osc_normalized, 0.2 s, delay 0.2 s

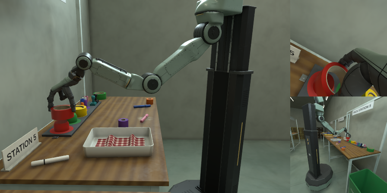R 801 -233 963, -2 -1 -100, 75 -66 -1, 98, tips 20 0 150, 31 118 151, 8 117 151, -14 51 67. Base. Camera 962 826 1246, -50 -84 -22, -86 51 1

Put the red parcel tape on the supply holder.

[0.004, 0.000, 0.000, 0.005, 0.003, 0.006, -0.46, 0.000, 0.000, 0.000, 0.000, 0.000, 0.000, 0.000, 0.000, 0.000, 0.000, 0.000, 0.000, 0.000, 0.000, 0.000]
